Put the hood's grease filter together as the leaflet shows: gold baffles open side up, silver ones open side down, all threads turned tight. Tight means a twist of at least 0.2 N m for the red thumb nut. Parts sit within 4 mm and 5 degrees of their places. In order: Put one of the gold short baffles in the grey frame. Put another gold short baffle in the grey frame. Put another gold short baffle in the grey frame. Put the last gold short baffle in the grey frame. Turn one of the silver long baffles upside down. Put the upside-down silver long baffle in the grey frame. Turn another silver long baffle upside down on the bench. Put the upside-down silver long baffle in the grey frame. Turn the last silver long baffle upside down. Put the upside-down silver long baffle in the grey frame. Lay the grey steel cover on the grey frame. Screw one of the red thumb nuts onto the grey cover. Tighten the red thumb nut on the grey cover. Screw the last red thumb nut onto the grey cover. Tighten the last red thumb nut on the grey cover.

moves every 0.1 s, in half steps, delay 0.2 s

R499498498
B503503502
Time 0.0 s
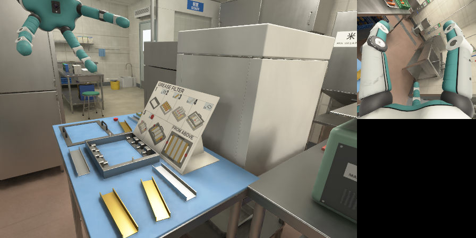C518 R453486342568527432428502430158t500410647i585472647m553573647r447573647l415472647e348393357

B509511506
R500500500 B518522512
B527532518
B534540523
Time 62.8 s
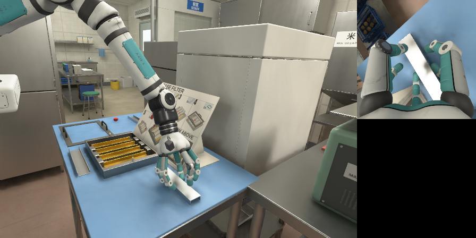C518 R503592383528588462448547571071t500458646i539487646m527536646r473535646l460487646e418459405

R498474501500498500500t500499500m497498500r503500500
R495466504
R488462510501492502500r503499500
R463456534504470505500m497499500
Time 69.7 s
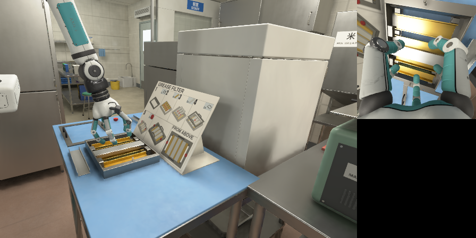C518 R438577430526596505405524522090t500447647i550484646m531543646r469543647l450484647e383423415

R470494468508584522500
R470494468507586523500
R472496466505588525500
R472498466506590526500
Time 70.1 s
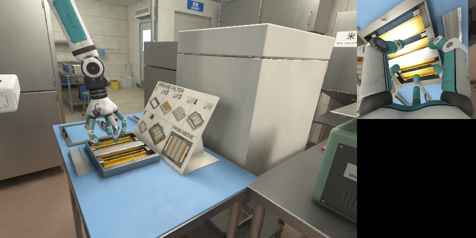C518 R432576424512599499431509572090t500447647i550484646m531543647r469543647l450484647e381422414

R472500466506592529500
R470500465505594530500
R472500466506598532500
R470500465507600533500
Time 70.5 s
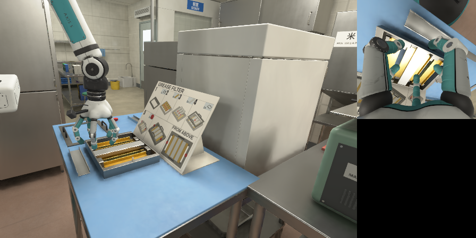C518 R425576416489599503501497600090t500447647i550484646m531543647r469543647l450484647e384423408

R471502462508600538500
R469502463508602540500
R472506466511596541500
R474512469511586538500
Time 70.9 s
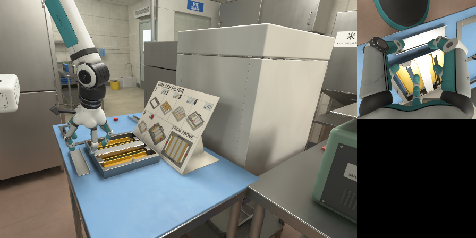C518 R419576410473594521563500578090t500447647i550484646m531543647r469543647l450484647e388426401

R479526478508560528500
R489536491503528513500
R496526498501508504500
R499510498
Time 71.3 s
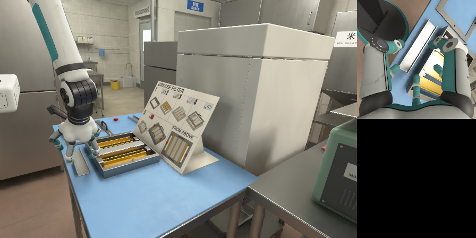C518 R414580405469585543593516534090t500447647i550484646m531543647r469543647l450484647e394432389

hold
hold
R497516503
R497534503500500497500
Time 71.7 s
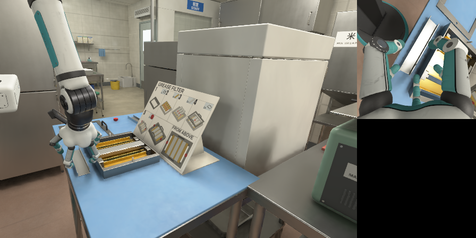C518 R414582405469585543593517533090t500447647i550484646m531543647r469543647l450484647e397434387

R497540503
R500534500
R498518501
hold
